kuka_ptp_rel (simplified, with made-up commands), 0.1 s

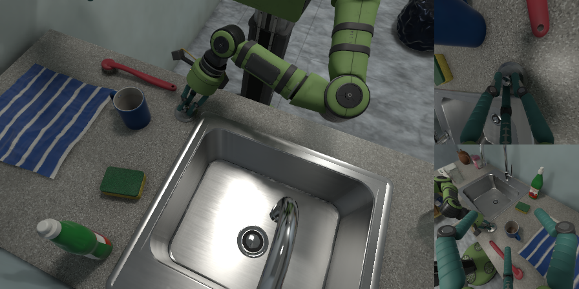R joints 42 68 -2 119 -70 75 -38, 446 -219 1246, 48 73 -50, 87 -31 39, 102. L joints 62 25 -83 124 -140 81 25, 417 -38 936, 40 -33 -86, -88 -39 -26, 21. Torso joints 772. Camera 767 259 1572, -41 -23 -89, -50 87 1

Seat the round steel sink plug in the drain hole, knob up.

R: GRIP(102.0)
L: PTP_REL {A1 0.98, A2 0.31, A3 1.26, A4 0.72, A5 1.67, A6 1.22, A7 0.47}
L: GRIP(11.8)
